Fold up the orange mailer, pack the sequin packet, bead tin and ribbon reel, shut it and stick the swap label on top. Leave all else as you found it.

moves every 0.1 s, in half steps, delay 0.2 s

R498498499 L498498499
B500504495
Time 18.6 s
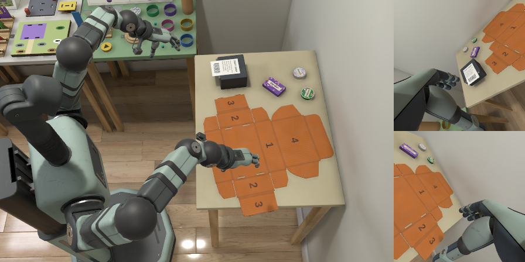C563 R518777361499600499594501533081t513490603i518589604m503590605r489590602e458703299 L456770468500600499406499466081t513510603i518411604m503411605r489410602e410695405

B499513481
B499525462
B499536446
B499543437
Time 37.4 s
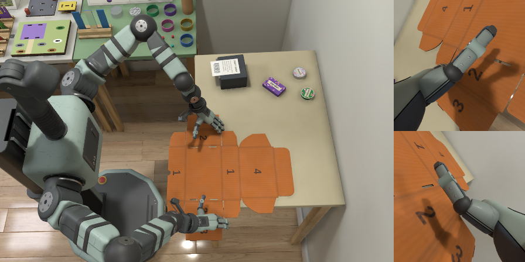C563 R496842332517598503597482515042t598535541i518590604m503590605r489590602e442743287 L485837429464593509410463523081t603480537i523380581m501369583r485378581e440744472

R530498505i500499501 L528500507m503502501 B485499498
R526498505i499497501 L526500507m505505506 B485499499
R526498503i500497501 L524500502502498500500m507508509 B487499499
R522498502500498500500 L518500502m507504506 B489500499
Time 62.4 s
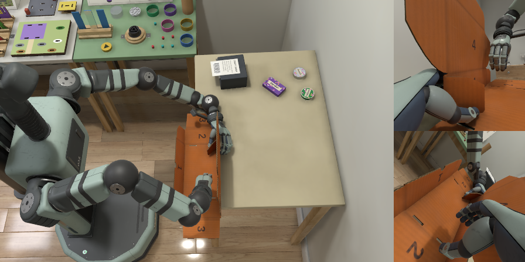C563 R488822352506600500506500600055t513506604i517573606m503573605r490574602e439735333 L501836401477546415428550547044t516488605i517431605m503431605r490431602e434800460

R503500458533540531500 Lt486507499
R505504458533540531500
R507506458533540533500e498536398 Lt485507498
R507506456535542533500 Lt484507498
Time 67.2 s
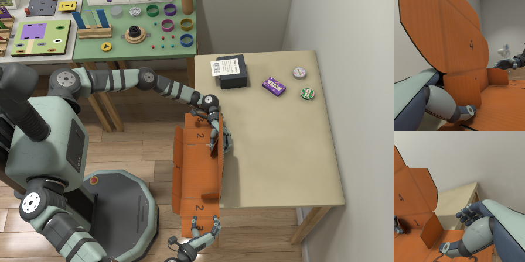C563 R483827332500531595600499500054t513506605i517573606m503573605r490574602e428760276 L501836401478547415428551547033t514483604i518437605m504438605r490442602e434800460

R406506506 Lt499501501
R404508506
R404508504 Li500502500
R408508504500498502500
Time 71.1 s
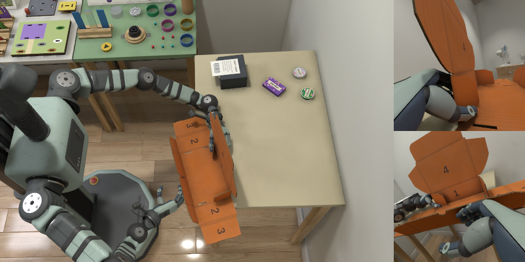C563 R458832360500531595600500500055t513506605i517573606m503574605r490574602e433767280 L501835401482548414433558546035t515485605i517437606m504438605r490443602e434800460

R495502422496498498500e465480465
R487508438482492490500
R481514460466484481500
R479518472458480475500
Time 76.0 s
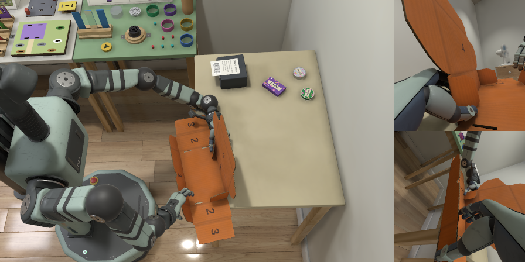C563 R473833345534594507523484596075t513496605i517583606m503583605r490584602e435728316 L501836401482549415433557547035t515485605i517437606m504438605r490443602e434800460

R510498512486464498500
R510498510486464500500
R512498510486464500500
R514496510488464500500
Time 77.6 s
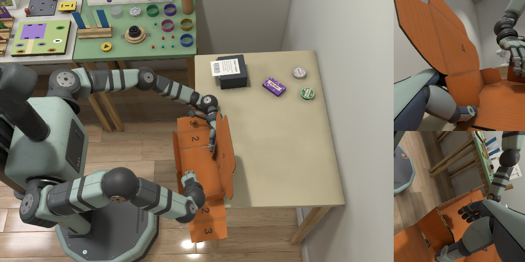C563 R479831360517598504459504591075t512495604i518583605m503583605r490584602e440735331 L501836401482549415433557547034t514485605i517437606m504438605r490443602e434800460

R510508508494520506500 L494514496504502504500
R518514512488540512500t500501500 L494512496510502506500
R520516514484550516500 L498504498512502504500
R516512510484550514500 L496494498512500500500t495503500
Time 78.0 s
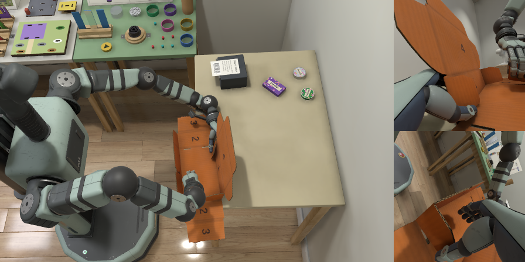C563 R481832361513599497472506596075t512495604i518583605m503583605r490584602e439735332 L501837400480551416432554549032t517482604i517437606m504438605r490443602e435798462

R512512506484548512500
R512516504484550512500
R514520506482550510500
R516522506482546508500t501501500
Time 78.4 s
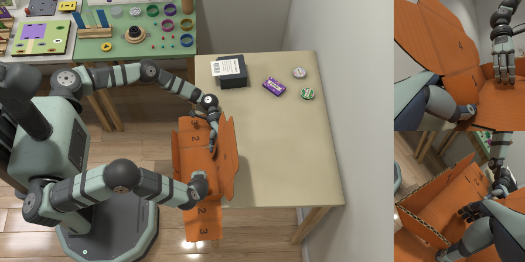C563 R484835363500598483506517598075t512496604i518583605m503583605r490584602e439734337 L500836400480555419431551552032t516483604i517438606m504438605r490443602e436793464

R510516504488528504500
Rm499503501
Ri498502501 Lt499501500
Ri497502501m498504501
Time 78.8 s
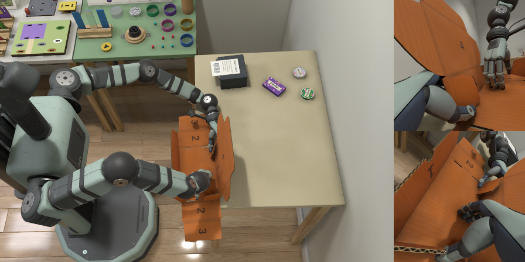C563 R486836364493597476526525593073t512496604i520582605m504580605r490584602e438735341 L500836401480555419432551552033t514484604i517437606m504438605r490443602e436793464

Rm498505501
Rt501500501i496503499
L498500496500498502500t499500500
Ri498504498m498505501 L492498494500496506500t499500500
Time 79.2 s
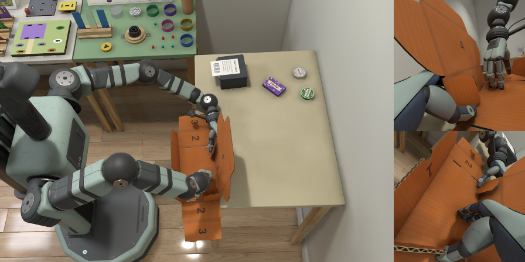C563 R486836364493597477526524593074t512495604i518583606m504581605r490584602e438735340 L500836401480555419432551552033t515484604i517437606m504438605r490443602e436793463

Ri499503498 L488496494500494508500t500501500i500499500m500499500r500499500
Rt500505501i501503499m499502500 L486496492500494508500t500501500
Rt500510502i501499501m500500501 L486496492498494506500t500502500i500498500m500498500r500498500
Rt500516502i501496501m500498501 L486496492498496506500t500502500i500497500m500497500r500497500
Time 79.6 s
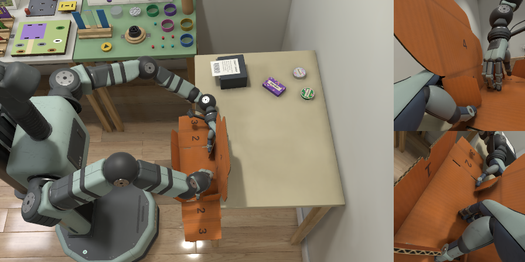C563 R487836364494597477526524593072t512497605i516582606m504580605r490584602e438735340 L498836400480554418426547548036t514485604i517436606m504437605r490442602e435789467

L488500494500496506500t500506500i501493500m500494500r500493500
L492508494t499507500i501493500r500490500
R494516492494500502500t500487498i501501499m499504500 L494512494500500500500i502495500
Rm499505500 L496516496t498505500r500495500
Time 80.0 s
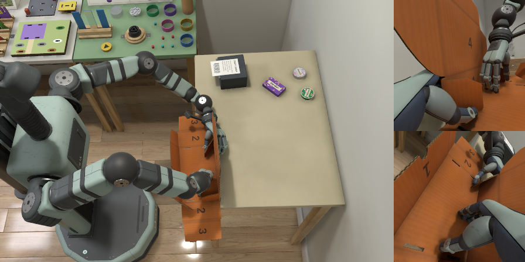C563 R487836364494597477527524593058t513510607i517582606m504580605r490584602e438735340 L497836399481552417424545546046t515489604i517430606m504432605r490436602e435787469

Ri502501498 L496516496t496506500i501500499
Rm499505500 Lt494507500i501501499
Rt500498499m498505500 Lt492507500i500503499
Rm498506500 Lt491508500i500503500
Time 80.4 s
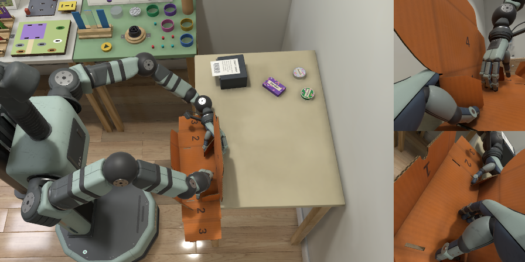C563 R487836364494597477527524593074t512496605i517584604m504581605r490584602e438735341 L497837399481552417424546546046t518488604i518427605m504431605r490431602e435788468

Lt490508500i500504500
R494504492502498502500i501499501m498507501 L494514494500500498500t489509500i500504501
R492490490510494498500 L494514494502500496500t488509499i500505500
R490476478518488496500m499506501 L494516494502500494500t487510499i500505500
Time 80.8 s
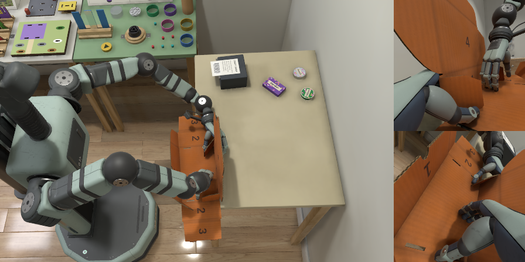C563 R486836364494597477527523593075t513495604i518584604m503582605r490584602e438734340 L497837399481552417424546546046t517488604i518428605m504431605r490431602e435788468

R489466462522480494500m501500500 L492516494502500494500t485510499
R485470444520472496500i499500500m501496500 Lt484510499i499505500
R479478434518466496500 L492518494t483510499
R461490441514464490500 L494518494500500498500t482511498
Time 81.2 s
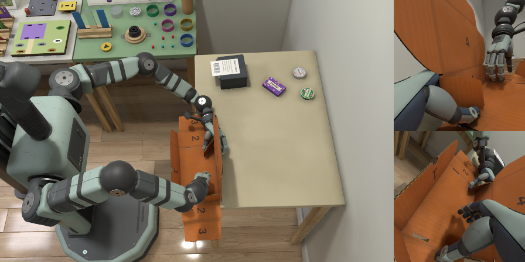C563 R484831358499600491515509598077t513495604i518583605m503586605r490584602e438732330 L497837399482553417426548547046t518489604i518429605m504431605r490431602e435788468

R437504463510466482500 Lt481511498i500505501
R434508501506468480500 Lt480511498
R453508535502472482500 L492520496t479511497i501505500
R483506554500476488500 Lt478511497
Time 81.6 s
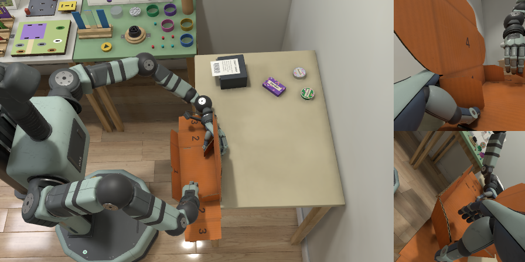C563 R474830350510599500491501600076t513495604i517583605m503584605r490584602e436729325 L497836399483553417426549546046t517490604i517431606m504431605r490431602e435788468

R503504554498480496500 Lt478511497
R511504554498488506500 Lt477512497
R511506552498500514500 Lt476512496
R505510552500512518500
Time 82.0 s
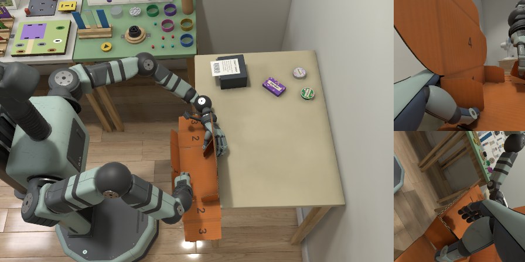C563 R473831362514599501477502597076t513495604i517583605m503584605r490584602e437730332 L497836399483553417426549546045t516489605i517432606m504431605r490431602e435788468

R497512548502520518500 Lt475512495i501503500
R491512538502522514500 Lt477513495
R488512526500518508500t500502501 Lt491506499i500501500
R496504508500510504500 Lt495497500i500504500m500502500r500504500
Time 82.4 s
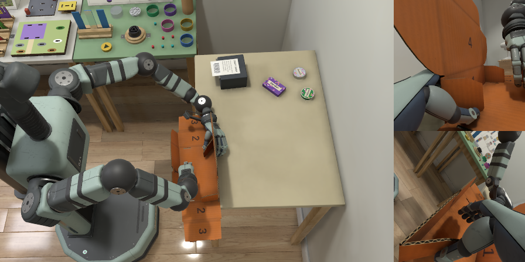C563 R472834372502600500488500599077t512494604i517583605m503584605r490584602e438733335 L497836399482553417426548546046t516490605i518432606m504431605r490431602e435788468

R508494490 Lt497489499i500509499m500504499r500506500
R514476476502504500500t501503501 Lt496484498i500513498m500506499
R515456472500506500500t501502500 Lt494493499i500510498m500503499
R508430476500512500500 Lt493498500i500510499m500505500r500503500
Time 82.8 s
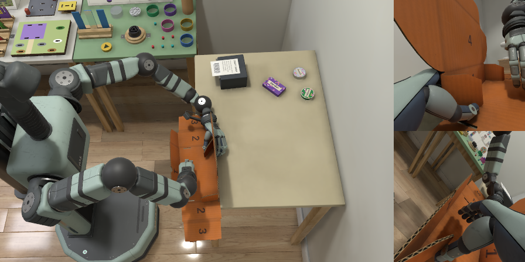C563 R473833371500600500493500600075t512496605i517583605m503584605r490584602e438732334 L497838399482553417426548546033t520479603i518434605m504435604r490436602e435789468

R500410482500516500500t500500499 Lt494504501m500505500r500506500
R485432464504520500500t500499500 Lt495506501i500505500m500503500r500507500
R467474431506520500500 Lt495507501i500504500m500501501
R456504409508520498500t500499500 Lt495507501i500502500m500499501
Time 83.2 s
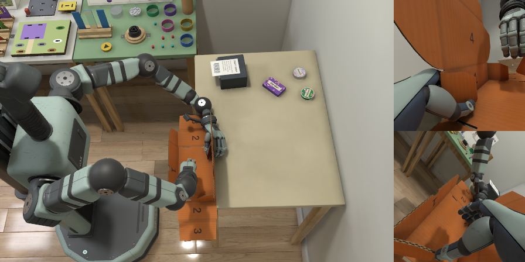C563 R473817364500600501506499600075t513496605i517583605m503584605r490584602e430721330 L496838399483553417426549546025t518477603i518439605m504440604r490442602e435789468

R454510403508522498500 Lt495507501
R454510407510522498500 Lt495507501
R454510409510522498500
R454510409508520498500 Lt495507501i500501500
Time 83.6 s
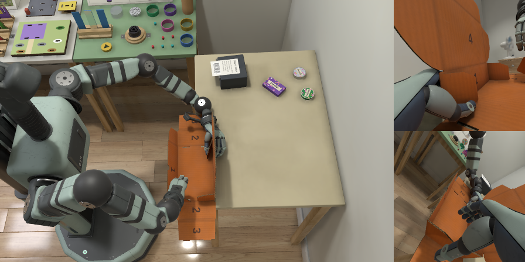C563 R463819345502600508522491597075t513496605i517583605m503584605r490584602e426717318 L496838399483553417426549546026t518478603i517439605m504439605r490444602e435789468

R454512409508520500500e485504436
R456514411508524498500 Lt495508501
R460520415508528496500 Lm500499500
R461532419510532496500 Lt494508501
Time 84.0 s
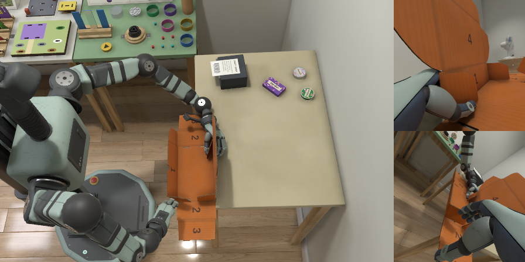C563 R456821329505599513535486593075t513496605i517583605m503584605r490584602e422717303 L496838399483553417426549546027t518478603i517438605m504439605r490444602e435789468

R467548425510534494500
R475568446510534494500
R483586468508534494500
R490568484506524496500
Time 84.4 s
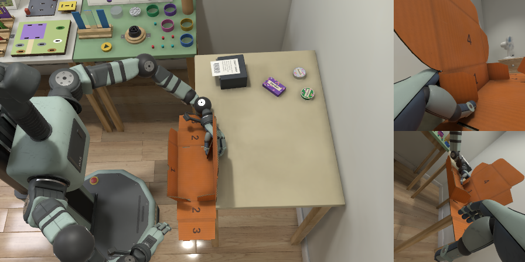C563 R449830314513597519555477580075t513496605i517583605m503584605r490584602e419727285 L496838399483553417426549546028t518478603i517438605m504438605r490444602e435789468

R496532494502512498500
hold
hold
hold
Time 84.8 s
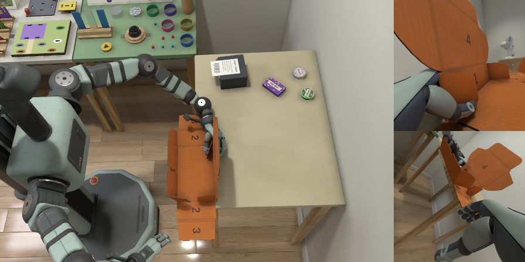C563 R449840312517597520564474573075t513496605i517583605m503584605r490584602e420737277 L496838399483553417426549546028t518479603i517438605m504438605r490444602e435789468

hold
R498498500
R496496502
R494496502
hold
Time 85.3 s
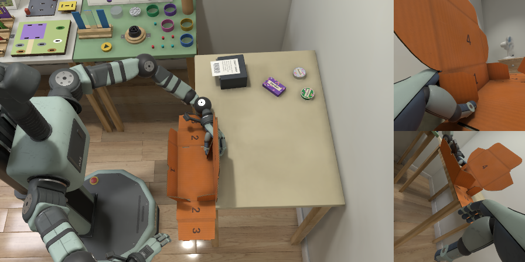C563 R448839312517597520563474573075t513496605i517583605m503584605r490584602e420736277 L496838399483553417426549546028t519479603i517438605m504438605r490444602e435789468

R498498500
hold
Ri500499501m500506500r500506500
Ri501514495m501516497r499515496
Ri502515495m501516497r498515495
Ri503513495m501516495r497515494
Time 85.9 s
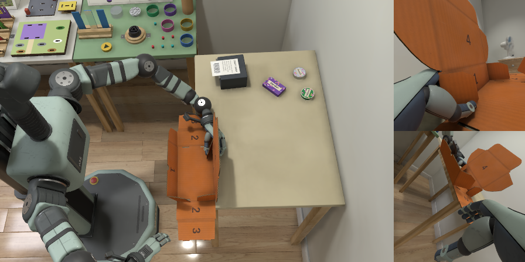C563 R448839312517597520563474573079t513496605i518585605m503590605r490590602e420736278 L496838399483553417426549546028t519479603i517438605m504438605r490444602e435789468

Ri503512494m500515493r497514492
Ri502509494m500515492r498514491
Ri501508495m500513493r499513490
Ri500507495m500509495r499511491
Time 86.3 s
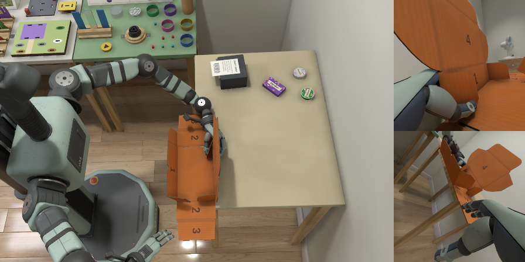C563 R448839312517597520563474573081t513496605i521602598m504608599r487606594e420736278 L496838399483553417426549546028t519479603i517438605m504438605r490444602e435789468

Ri501509493m500507496r499508493
Rm500506497r499505495
Ri501505495m500505497
Ri500505495m500505496
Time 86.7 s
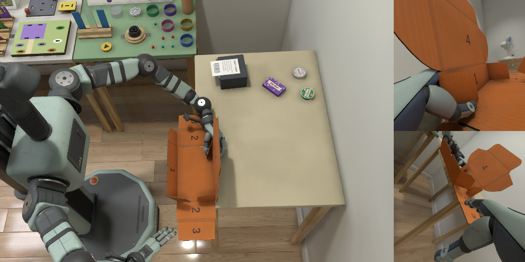C563 R448839312517597520563474573081t513495605i522613590m504621592r485620583e420736278 L496838399483553417426549546028t519479603i517438605m504438605r490444602e435789468

Ri500505495m500505495
R496502502i500505494m500505496
R478528508500504500500m500503497 L496508500504500496500
R462558511500508500500i501503496 L494508500506500492500
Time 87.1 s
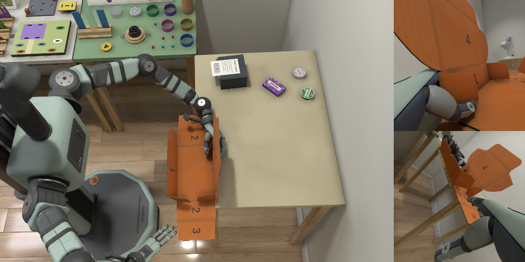C563 R448839312517597519563474573081t513495605i522619584m504628587r485621582e420736277 L496838399483553417426549546028t519479603i517438605m504438605r490444602e435789468

R470576511500508500500i501504495 L494508500506500488500
R494574510 L494510500506502488500
R524550508500502500500 L496510500504502492500
R546520507
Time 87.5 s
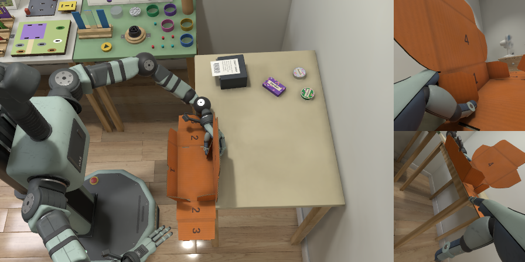C563 R443853314518597519566474570081t513496605i523620582m504629586r485621582e421751271 L496838399487557419429552548028t520478603i517438605m504438605r490444602e435787468

R550502505
R540496505
R524482502502496498500
R514466500504492496500
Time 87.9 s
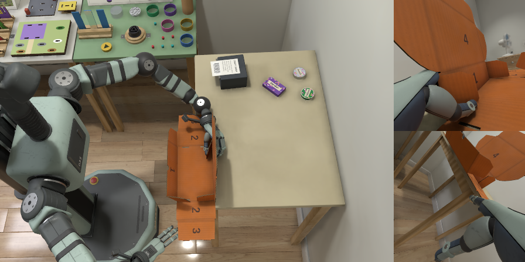C563 R452856315518597519567474570081t513496605i523621581m504629585r485621582e424753273 L496838399487557419430553548028t521478603i517438605m504438605r490444602e435787468

R516460498504490496500r501501500
R522460500504492496500r501500501
R524462504504492496500r501500500
R524460506506490494500m499501500r500499500
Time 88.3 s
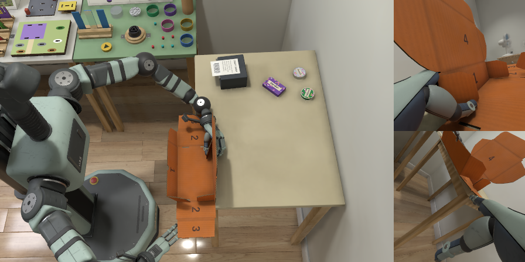C563 R456848315519596523562471573081t513496605i523621581m504628586r485622582e423747275 L496838399487557419430553548028t521478603i517438605m504438605r490444602e435787468

R524462506508484494500i500503496
R522466504510480492500i499504494 L494510500
R514478504508486494500
R504490502i499504494m500500499
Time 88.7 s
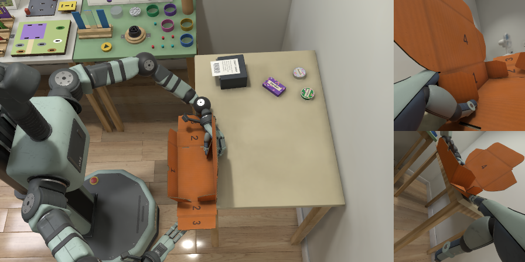C563 R461841316520593529553464577081t513496605i523621581m503629586r486621582e423744276 L496838399487557419430553548028t521478603i517438605m504438605r490444602e435787468

Ri500504494
R498498500i501504494m500502498
R498496504t501494499i500495506m500490508r502486513
R502476524512508500500i496463525m500465518r504470520
